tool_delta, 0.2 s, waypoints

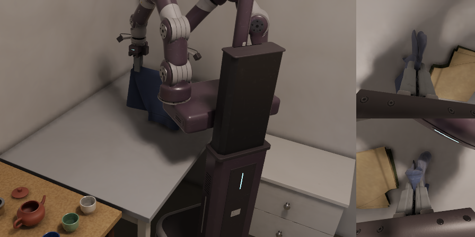R 50 745 1590, 1 100 0, -41 0 -91, 8. L -139 742 1676, 0 100 1, 41 -1 91, 8. Base. Camera 1767, 3 51 86, 100 -6 0

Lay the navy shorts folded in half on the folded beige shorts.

R490486534500500499498 L511514534500500500497 B500500499
